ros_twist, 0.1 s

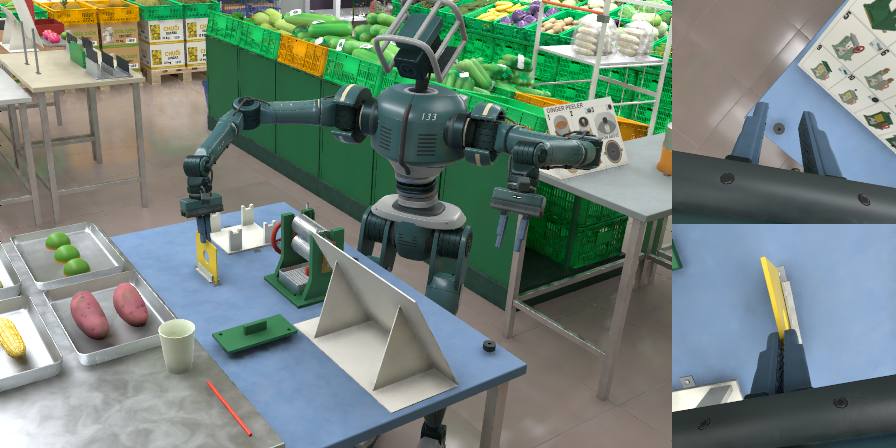R 523 -442 968, 9 15 -98, 86 -52 0, 3. L 566 416 1165, 43 -1 -90, -4 -100 -1, 31. Base. Camera 2104 705 1861, -83 -39 -40, -43 90 3

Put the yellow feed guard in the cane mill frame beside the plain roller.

right_twist: {linear: {x: 0.000, y: 0.000, z: 0.080}, angular: {x: 0.00, y: 0.00, z: 0.00}}
right_gripper: {position: 0.000}
left_twist: {linear: {x: 0.000, y: 0.000, z: 0.000}, angular: {x: 0.00, y: 0.00, z: 0.00}}
left_gripper: {position: 0.031}
cmd_vel: {linear: {x: 0.000, y: 0.000}, angular: {z: 0.00}}
